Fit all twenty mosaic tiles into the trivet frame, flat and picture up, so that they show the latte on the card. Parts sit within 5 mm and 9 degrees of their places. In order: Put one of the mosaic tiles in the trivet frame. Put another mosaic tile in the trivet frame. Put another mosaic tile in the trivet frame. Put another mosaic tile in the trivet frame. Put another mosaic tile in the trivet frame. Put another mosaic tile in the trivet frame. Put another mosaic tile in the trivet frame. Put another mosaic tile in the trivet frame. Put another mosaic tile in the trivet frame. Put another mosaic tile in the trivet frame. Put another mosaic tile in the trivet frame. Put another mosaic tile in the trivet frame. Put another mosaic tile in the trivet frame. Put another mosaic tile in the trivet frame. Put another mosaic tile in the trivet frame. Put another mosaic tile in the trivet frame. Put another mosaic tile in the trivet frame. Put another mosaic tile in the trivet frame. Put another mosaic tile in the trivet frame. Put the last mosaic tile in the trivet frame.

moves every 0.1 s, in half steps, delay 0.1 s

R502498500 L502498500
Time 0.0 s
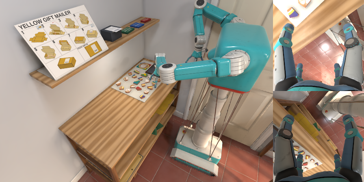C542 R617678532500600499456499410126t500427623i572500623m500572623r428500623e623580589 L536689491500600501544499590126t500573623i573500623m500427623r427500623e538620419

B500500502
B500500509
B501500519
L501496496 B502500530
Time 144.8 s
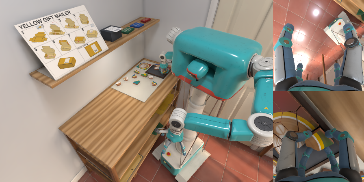C542 R561732586509598515446518417042t500472623i528500622m500527622r471500622e611657535 L539686353499600500436499577126t500573623i573500623m500427623r427500623e606619326

R502504502i478498491r522498491
R504502503t500514495i481498493m500482493r519498493
Rt500506498i492499498m500492498r508499498
R502498502t500499500i501500500m500501500r499500500
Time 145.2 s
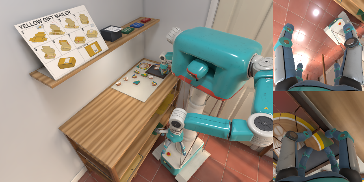C542 R561733586509598515446518417042t500472623i528500623m500527623r471500622e610657535 L539686353499600500436499577126t500573623i573500623m500427623r427500623e606619326

Rt500498500i502500500m500502500r498500500
Rt500497500i503500500m500503500r497500500
Rt500497500
Rt500498500i502500500m500503500
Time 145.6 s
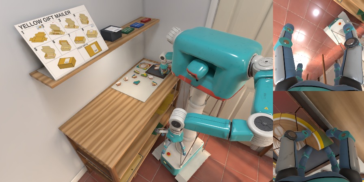C542 R561733586509598515446518417048t500468623i531500623m500530623r468500623e610657535 L539686353499600500436499577126t500573623i573500623m500427623r427500623e606619326

Ri502500500m500503500r499500500
Rt500499500m500503500r499500500
Rr499500500
Ri501500500r499500500
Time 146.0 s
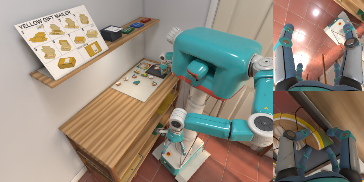C542 R561733586509598515446518417054t500467623i533500623m500533623r467500623e611657535 L539686353499600500436499577126t500573623i573500623m500427623r427500623e606619326

hold
hold
R500490500
R500482500
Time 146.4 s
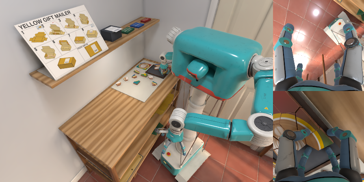C542 R561733586509598515446518417055t500466623i534500623m500534623r466500623e611657535 L539686353499600500436499577126t500573623i573500623m500427623r427500623e606619326

R498472500500506500500
R494468499500516502500
R483472494503532506500
R474478489503550510500
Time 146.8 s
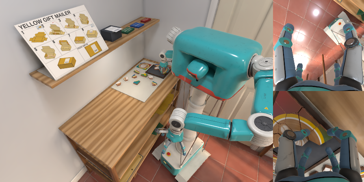C542 R560728586509598515440517422055t500466623i534500623m500534623r466500623e611656536 L539686353499600500436499577126t500573623i573500623m500427623r427500623e606619326

R466488486502568512500e471538476
R459494483502580514500e458546471
R457498481502584514500e454546470
R457498483502586512500e452544472
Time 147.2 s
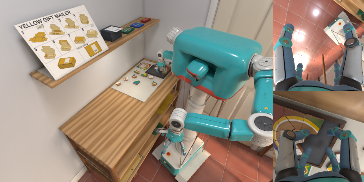C542 R552726582507599512408511463055t500466623i534500623m500534623r466500623e606663531 L539686353499600500436499577126t500573623i573500623m500427623r427500623e606619326

R457498483500588512500
R457498483500588512500
R457498483499586510500
R457498481499586508500
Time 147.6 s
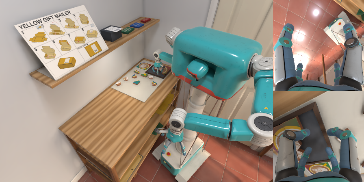C542 R543726578504600508404502527055t500466623i534500623m500534623r466500623e595672525 L539686353499600500436499577126t500573623i573500623m500427623r427500623e606619326

R457498481497588508500
R457500483497588508500e435532468
R457506483497588506500e433528465
R457512483499586504500e435522464
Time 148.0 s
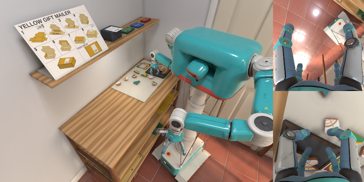C542 R534726575501600504440498580055t500466623i534500623m500534623r466500623e583679519 L539686353499600500436499577126t500573623i573500623m500427623r427500623e606619326

R462518485499578504500e441518467
R468524486499566504500
R479522491498546502500
R487516496498528500500
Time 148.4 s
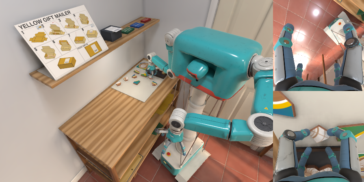C542 R527730571500600502485498599055t500466623i534500623m500534623r466500623e570683512 L539686353499600500436499577126t500573623i573500623m500427623r427500623e606619326

hold
R500500500500504500500
hold
hold
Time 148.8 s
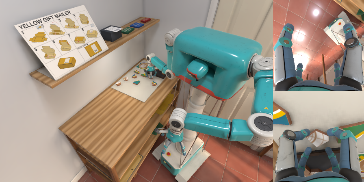C542 R525732571500600501499499600055t500466623i534500623m500534623r466500623e567684511 L539686353499600500436499577126t500573623i573500623m500427623r427500623e606619326

hold
R502500502
R504504501
R504508501
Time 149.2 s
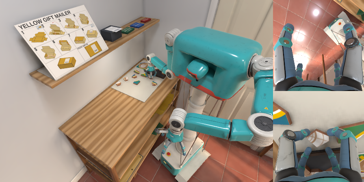C542 R525733571500600501499499600055t500466623i534500623m500534623r466500623e567684511 L539686353499600500436499577126t500573623i573500623m500427623r427500623e606619326

R502512502
R502514500
R500512500
R500508500t500503500i496500500m500496500r504500500
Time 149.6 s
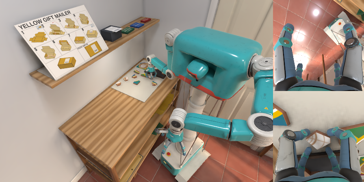C542 R526736571500600501499499600055t500466623i534500623m500534623r466500623e567684511 L539686353499600500436499577126t500573623i573500623m500427623r427500623e606619326

Rt500504500i495500500m500495500
Rt500504500m500495500r504500500
Rt500504500i495500500m500495500r504500500
Rt500504500i495500500m500495500r504500500
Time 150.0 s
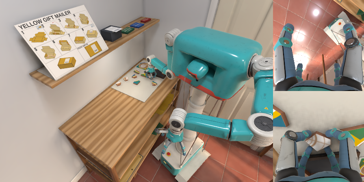C542 R526737571500600501498499600046t500470623i530500623m500529623r470500623e567684511 L539686353499600500436499577126t500573623i573500623m500427623r427500623e606619326

Rt500504500m500495500r504500500
Rt500502500i495500500m500499500r504500500
Rt500501500i499500500m500499500r501500500
Rt500506498i491500497m500490496r508500497
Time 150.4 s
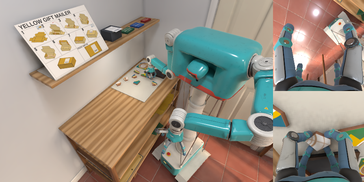C542 R526736571500600501498499600041t500473623i526500623m500527624r473500623e567684511 L539686353499600500436499577126t500573623i573500623m500427623r427500623e606619326

Rt500512495i483500492m500481492r517500493
R502496500t500516493i477500489m500475489r523500490
R502488500m500476489
R502476502
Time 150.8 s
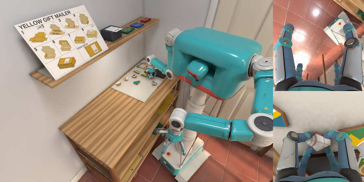C542 R526736571500600501498499600038t500474622i525500622m500526623r475500622e567684511 L539686353499600500436499577126t500573623i573500623m500427623r427500623e606619326

R503464504502496500500
R505456509502488500500
R513460519502470498500
R518468528502454498500
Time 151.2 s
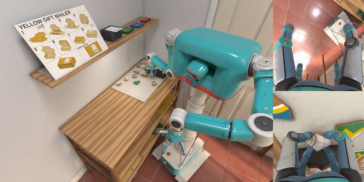C542 R527729572500600502492498600038t500475622i525500622m500526623r475500622e568683512 L539686353499600500436499577126t500573623i573500623m500427623r427500623e606619326

R525482537503438496500
R528494543505426493500
R530498544505422491500
R532498546503422492500
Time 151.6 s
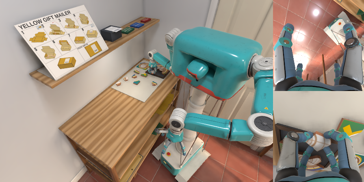C542 R532726580503600506446497584038t500475622i525500622m500526623r475500622e576680521 L539686353499600500436499577126t500573623i573500623m500427623r427500623e606619326

R532498546503420490500
R530498546502420488500e536472544
R530502544502422488500
R530504544500424488500
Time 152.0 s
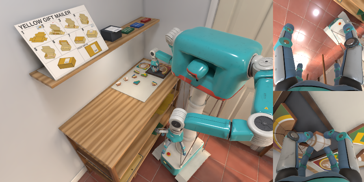C542 R538726590506599511408502540038t500475622i525500622m500526623r475500622e585674532 L539686353499600500436499577126t500573623i573500623m500427623r427500623e606619326

R530506540500430488500
R525508535500440488500
R517508524501458492500
R508504515499474496500
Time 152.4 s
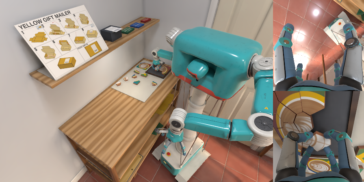C542 R544728598509598515401511493038t500475622i525500622m500526623r475500622e592668540 L539686353499600500436499577126t500573623i573500623m500427623r427500623e606619326

R505502505500488498500
R502500502
hold
hold
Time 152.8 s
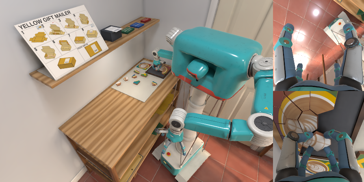C542 R545729600509598516402512484038t500475622i525500622m500526623r475500622e593666542 L539686353499600500436499577126t500573623i573500623m500427623r427500623e606619326

hold
R497498496505500495500
R497498494511502492500
R497502494
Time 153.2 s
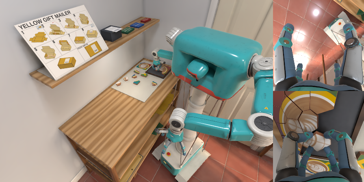C542 R544729599512598519402514485038t500475622i525500622m500526623r475500622e592666542 L539686353499600500436499577126t500573623i573500623m500427623r427500623e606619326

R500506498504500497500
R502510500
R502510500
R500510500
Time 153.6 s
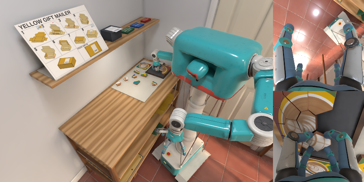C542 R544731599513597522402517486038t500475622i525500622m500526623r475500622e592667541 L539686353499600500436499577126t500573623i573500623m500427623r427500623e606619326

R500508500
R500506502
R503502504
R503500504t500508497i488500495m500487495r512500495
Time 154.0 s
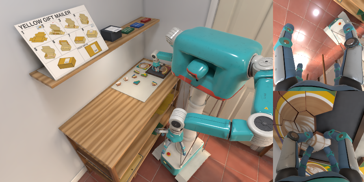C542 R544733599513597522402517486038t500475622i525500622m500526623r475500622e591668541 L539686353499600500436499577126t500573623i573500623m500427623r427500623e606619326

Rt500501500i499500500m500499500r501500500
R502498502t500499500i501500500m500501500r499500500
Rt500497500i502500500m500502500r498500500
Ri502500500m500502500r498500500
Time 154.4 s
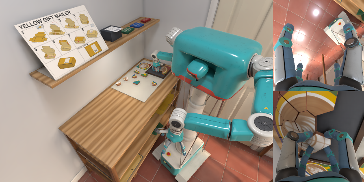C542 R545733599513597522402517486042t500473623i527500623m500528623r473500623e591668541 L539686353499600500436499577126t500573623i573500623m500427623r427500623e606619326

Rt500498500i502500500
Ri503500500m500502500r498500500
Rt500499500m500502500r498500500
Rt500499500i502500500r498500500
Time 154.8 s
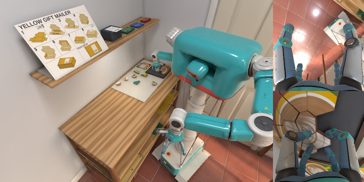C542 R545733599513597522402517486046t500471623i529500623m500530623r471500623e591668541 L539686353499600500436499577126t500573623i573500623m500427623r427500623e606619326

Rt500499500
Rr499500500
hold
hold
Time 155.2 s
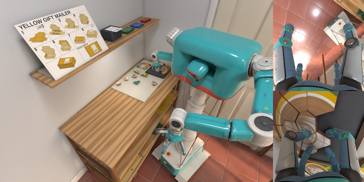C542 R545733599513597522402517486048t500470623i531500623m500531623r469500623e591668541 L539686353499600500436499577126t500573623i573500623m500427623r427500623e606619326

R500490500
R498482500
R492474497498504502500
R481470492499508504500t500498500i502500500m500502500r498500500
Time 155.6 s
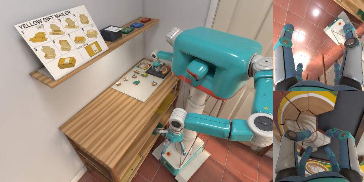C542 R544731599513597521402516486048t500469623i531500623m500531623r469500623e592667541 L539686353499600500436499577126t500573623i573500623m500427623r427500623e606619326

R456474486499518506500e471516498
R428480477497530510500m500501500e447526495
R403488467496540513500e425532494
R386494461494546515500e408532492
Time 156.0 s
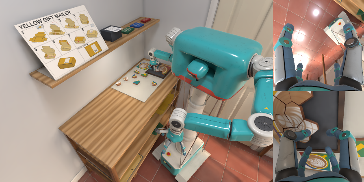C542 R533726595510598518401510503051t500468623i532500623m500532623r468500623e586670541 L539686353499600500436499577126t500573623i573500623m500427623r427500623e606619326

R380498459494550515500e397530487
R380498459492552513500e395524484
R379504457492552513500e392518480
R382512459491550511500e394512476
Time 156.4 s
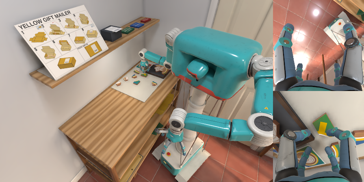C542 R507726586505599509408501539051t500468623i533500623m500532623r467500623e565676538 L539686353499600500436499577126t500573623i573500623m500427623r427500623e606619326

R394520464491546509500
R409524468493540507500
R437520478495528507500
R462514487497516504500
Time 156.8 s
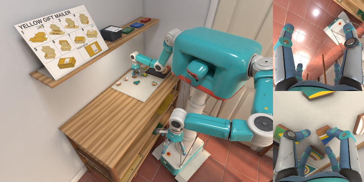C542 R485731578500600501425499566051t500468623i533500623m500532623r467500623e544677533 L539686353499600500436499577126t500573623i573500623m500427623r427500623e606619326

R483508496
R496502499
R500498500500500500500
hold
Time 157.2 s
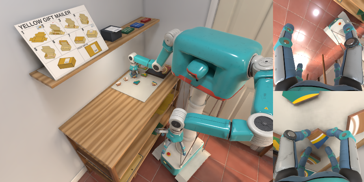C542 R481732577499600501428499570051t500468623i533500623m500532623r467500623e539677532 L539686353499600500436499577126t500573623i573500623m500427623r427500623e606619326

hold
R502506502
R504516503
R504518503
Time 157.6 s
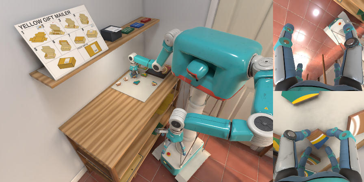C542 R482734577499600501428499570051t500468623i533500623m500532623r467500623e539677532 L539686353499600500436499577126t500573623i573500623m500427623r427500623e606619326

R502514502t500503500i496500500m500496500r504500500
Rt500504500i495500500m500495500r505500500
Rt500504500m500495500
Rt500504500i495500500m500495500r505500500
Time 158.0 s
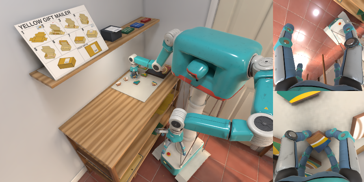C542 R482736577499600501428499570045t500471623i529500623m500529623r471500623e539677532 L539686353499600500436499577126t500573623i573500623m500427623r427500623e606619326

Rt500504500i495500500m500495500r505500500
Rt500499500m500499500
Rt500502499i496500498m500494498r504500498
Rt500509497i487500495m500485494r513500495
